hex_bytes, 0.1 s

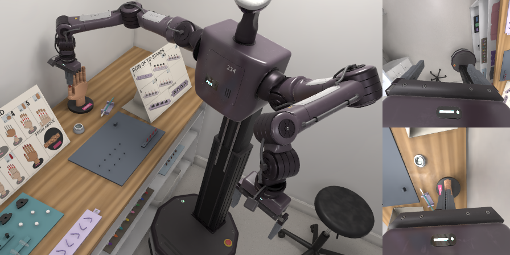R -416 1034 1376, 0 100 0, -88 0 47, 1. L 275 739 512, 0 100 0, -72 0 70, 110. Base. Camera 2064, 10 66 74, 99 -15 0

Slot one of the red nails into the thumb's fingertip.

7FC800814800800800FF9800800800800800800000800800800
